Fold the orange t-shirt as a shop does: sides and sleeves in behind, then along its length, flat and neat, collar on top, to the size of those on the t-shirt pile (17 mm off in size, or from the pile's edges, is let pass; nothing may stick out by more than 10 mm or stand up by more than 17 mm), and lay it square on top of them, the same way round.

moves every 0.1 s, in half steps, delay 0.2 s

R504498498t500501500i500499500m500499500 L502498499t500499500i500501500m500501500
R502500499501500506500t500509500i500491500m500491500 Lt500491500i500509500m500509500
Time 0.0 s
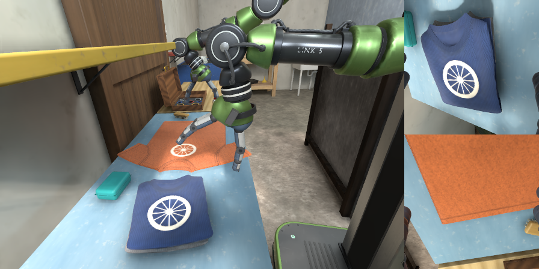C525 R499562471500600500403500522126t500425646i512574647m488574647e561475456 L503561356453588511586548480126t500575645i512426647m488426647e598502334

R502500499502502510500t500512500i500488500m500488500 L503498501500502500500t500488500i500512500m500512500
R503502501503504516500t500511500i500489500m500489500 L501496502498504501500t500489500i500511500m500511500
R507498501504508522500t500510499i500490499m500490499 L502494504496508502500t500489500i500511500m500511500
R510496502505512524500t500511500i500489500m500489500 L503490505494510501500t500489500i500511500m500511500
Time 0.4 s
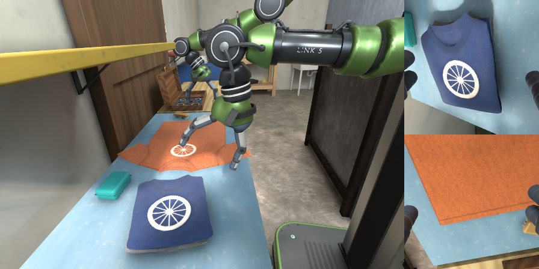C525 R499562471495600501403495523108t500436646i512562647m488562647e565479455 L503561356453588511585548479109t500564646i512438647m488438647e598502334

R510494502504516522500t500511500i500489500m500489500 L503488507492514502500t500489500i500511500m500511500
R508496503501520517500t500512500i500488500m500488500 L503488507490518502500t500489500i500511500m500511500
R506498504498524514500t500511500i500489500m500489500 L502486510488520503500t500489500i500511500m500511500
R504498505496528511500t500511500i500489500m500489500 L501484513487524501500t500489500i500511500m500511500
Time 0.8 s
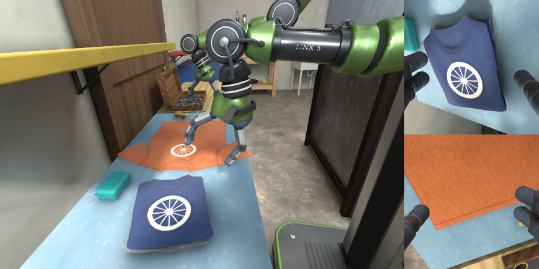C525 R500561471482598504407482531083t500449646i512549647m488549647e576487454 L503559358453588511583547471084t500551646i512450647m488450647e598502335

R505498506495530509500t500511500i500488500m500488500 L500482513485528501500t500489500i500511500m500511500
R505496506493534508500t500512500i500488500m500488500 L502482514483532501500t500489500i500512500m500512500
R507496506493538508500t500503499i500497499m500497499 L503480516480534500500t500498500i500502500m500502500
R508494507490540507500t500512497i500491498m500491498 L504480518480536500500t500489498i500509499m500509499
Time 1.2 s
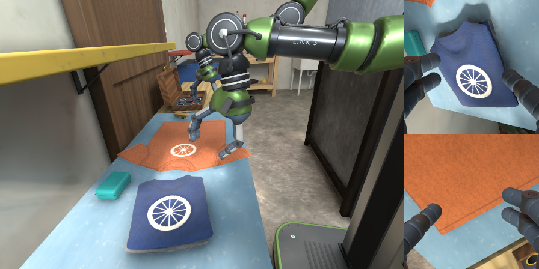C525 R500561472477597505415478548055t500463646i512536647m488536647e580490454 L503557360455588510576545454057t500538646i512463647m488463647e597502335

R508492507490542507500t500503500i500498500m500498500 L502478519479538499500t500498499i500502499m500502499
R506490508489542505500t500511498i500491499m500491499 L502478519481540498500t500489498i500509499m500509499
R506490508489542505500t500499501i500501501m500501501 L502476519481540498500t500500501i500501500m500501500
R506488508490542502500t500498501i500501501m500501501 L501474517481540498500t500493499i500506499m500506499
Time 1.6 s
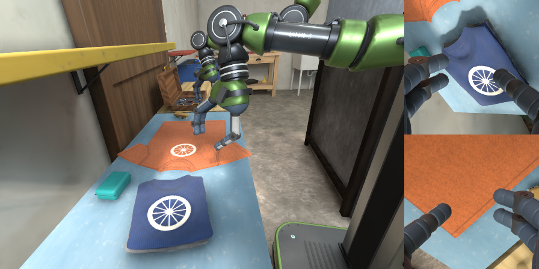C525 R501560474475597506431478569042t500471645i512530646m488530646e584492455 L503553363457590510563537432045t500531645i512469646m488469646e596502336

R509488509490542502500 L502474519481540498500t500503501i500498501m500498501
R507486510490542502500i500501500m500501500 L502474519480540496500
R507486510487542501500 L502476519480540496500i500497501m500497501
R507486510487542501500 L501476517480540496500i500499500m500499500
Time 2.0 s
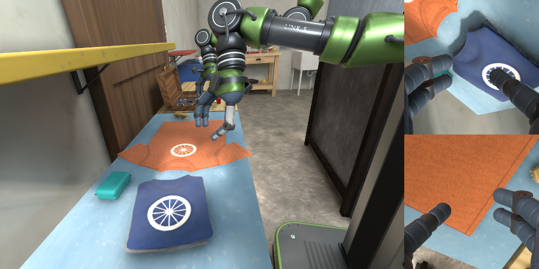C525 R502558475475597506451482585044t500469646i512530647m488530647e588493456 L503549367461592509545528415042t500530645i512471647m488471647e594502337

R508484512489542501500 L501476517482540495500
R508482512489542501500 L502474519484540494500
R508482512488542499500 L502476519484540494500
R507482510488542499500 L502476519484540494500
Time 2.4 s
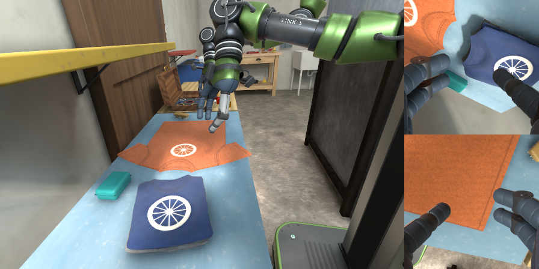C525 R502556477476597506475488596044t500469646i512530647m488530647e591494457 L504545370467594508523516404044t500531646i512470647m488470647e592502339

R507482510489542496500 L501476517484542494500
R507482510489542496500 L501476517485542492500
R508480512489542496500 L501478517485542492500
R508480512492544497500 L501480517488542493500
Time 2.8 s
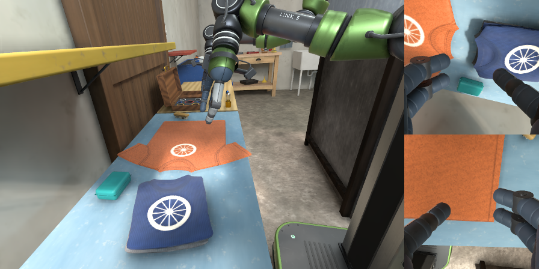C525 R504553480480598504500496600044t500469646i512530647m488530647e593495457 L504541373472596506499506400044t500531646i512470647m488470647e591502341

R508480512491544495500 L501482517488542493500
R507480510491544495500 L502482519488542493500
R507480510491542495500 L502484519488542493500
R507480510491542495500 L502486519489542492500
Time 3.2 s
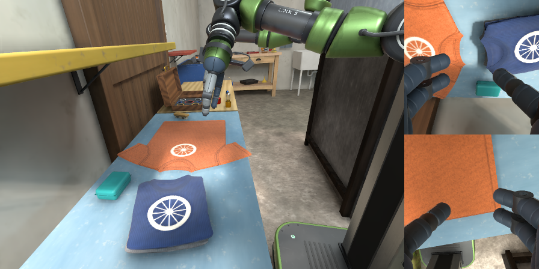C525 R505550482483599504527501596044t500469646i512530647m488530647e596496457 L504538377479598505473499404044t500531646i512470647m488470647e589501342

R508480512493542494500 L501488517491544491500
R507480510493544494500 L501490517492544493500
R507480510495544494500 L501492517492544493500
R507480510494544492500 L501494517492542493500
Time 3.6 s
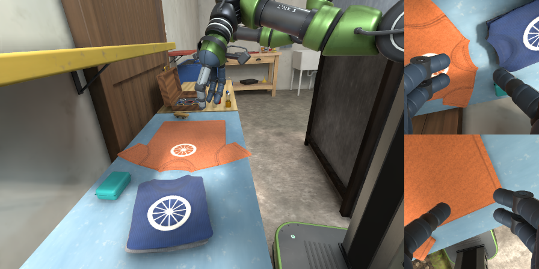C525 R506547484488599503551504586044t500469646i512530647m488530647e598497456 L504536380485599503449495414044t500531646i512470647m488470647e589501343

R507478510494542492500 L501494517492542493500
R507480510495542494500 L501496517495542494500
R505480511495544494500 L502498519495544494500
R506482508497544493500 L502498519495544494500
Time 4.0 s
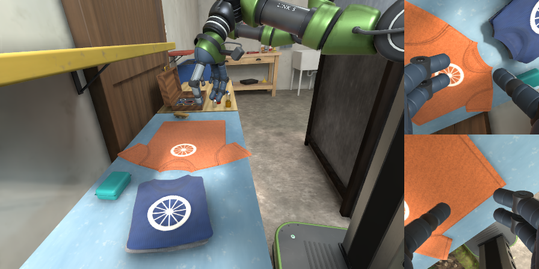C525 R507543486493600502572504569044t500469646i512530647m488530647e599497456 L504535383491600502428494431044t500531646i512470647m488470647e589501343

R506482508497544493500 L504498518497544493500
R505484506498544492500 L503498516497544495500
R506484508497544495500 L503500516497544495500
R505484506498542496500 L501500517497544495500
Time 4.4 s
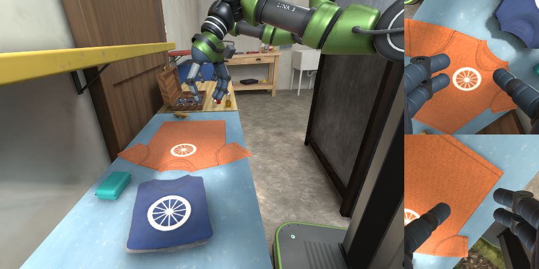C525 R507540488498600500588502548044t500469646i512530647m488530647e600498455 L504535387495600501412496452044t500531646i512470647m488470647e589501343

R505484506499542498500 L501500517497542495500
R505484506502540499500 L501498517498540496500
R505486506502538499500 L502498514499538498500
R506486504500534500500 L502498514501534497500
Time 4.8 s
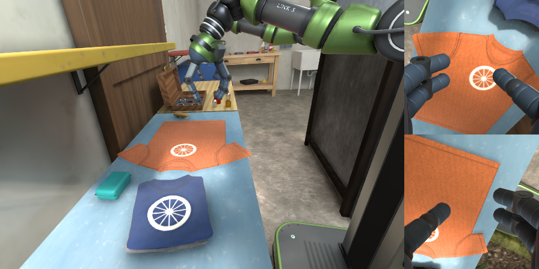C525 R508538489500600500597500523044t500469646i512530647m488530647e601498454 L504535390499600500403499477044t500531646i512470647m488470647e589501343

R506488504500532500500 L503500512501532497500
R504490503500528500500 L502500510502528499500
R504492503500524500500 L502498508500524500500
R504492503500518500500 L501498506500518500500
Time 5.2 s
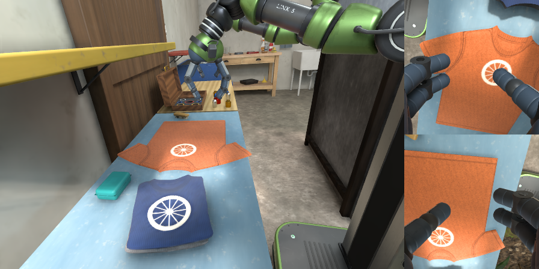C525 R509536490500600500600500503044t500469646i512530647m488530647e602499453 L505535393500600500400500497044t500531646i512470647m488470647e589501343

R504492503500514500500 L503498505500514500500
R503494501503512501500 L502500504500510500500
L503498501500508500500
R504496498500504500500 L502498499
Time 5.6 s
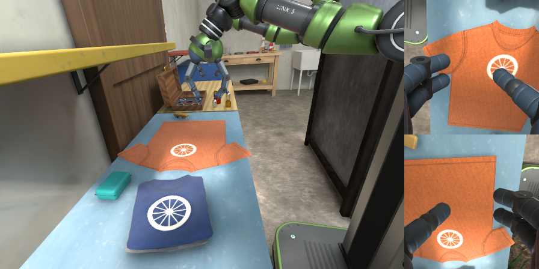C525 R509535491500600500600500493044t500469646i512530647m488530647e602499453 L504535394500600500400500507044t500531646i512470647m488470647e589501343

R502496499500502500500
hold
hold
hold
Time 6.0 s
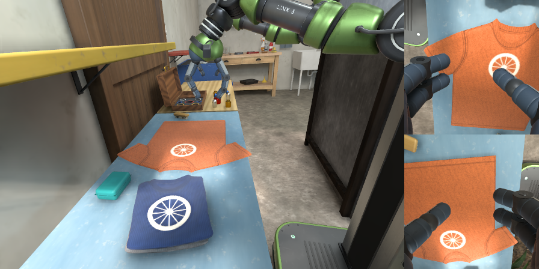C525 R509535491500600500600500491044t500469646i512530647m488530647e603499453 L504535394500600500400500509044t500531646i512470647m488470647e589501343

hold
hold
R503498496 L504498498
R505498496
hold
L503498496
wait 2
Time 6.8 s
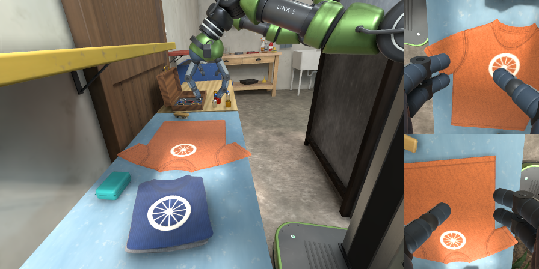C525 R509535491500600500600500491044t500469646i512530647m488530647e603499452 L505535394500600500400500509044t500531646i512470647m488470647e589501343

hold
R502500499 L502502499
R502510499e496510502 L502510499e498512501
R502522499e496524502 L502524499e498526501
R502538499e496540502 L502538499e498542501
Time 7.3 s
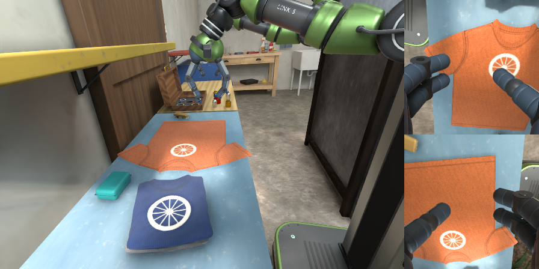C525 R509535491500600500600500491044t500469646i512530647m488530647e603499452 L505535394500600500400500509044t500531646i512470647m488470647e589502342

R502548499e498548501 L502550499e500548500
R501560497e500550500 L502560499e502552499
R501558497e500550500 L501558497e502552499
R503554496e498550501 L501554497e500552500
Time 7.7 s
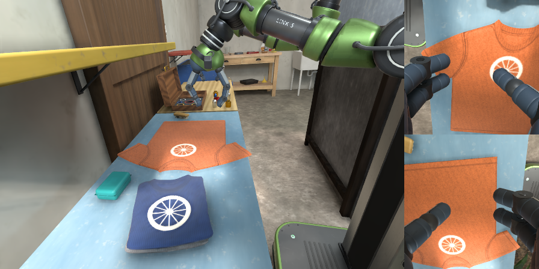C525 R509544491500600500600500491044t500469646i512530647m488530647e603507452 L505544394500600500400500509044t500531646i512470647m488470647e589509342

R502548499e498550501 L501550497e500552500
R502548499e498550501 L502550499e500552500
R502550499e498550501 L502550499e500550500
R502548499e498550501 L502548499e500550500
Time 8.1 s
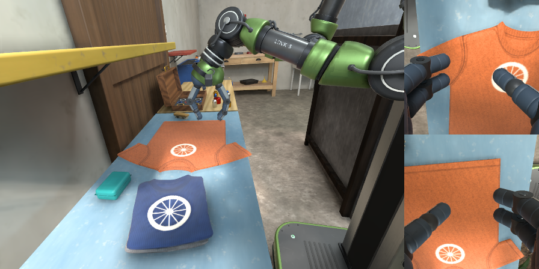C525 R509553491500600500600500491044t500469646i512530647m488530647e603516452 L505553394500600500400500509044t500531646i512470647m488470647e590518342

R502548499e498550501 L502548499e500550500
R502548499e498550501 L502548499e500550500
R502548499e498550501 L502550499e500550500
R501548497e498550501 L502548499e500550500
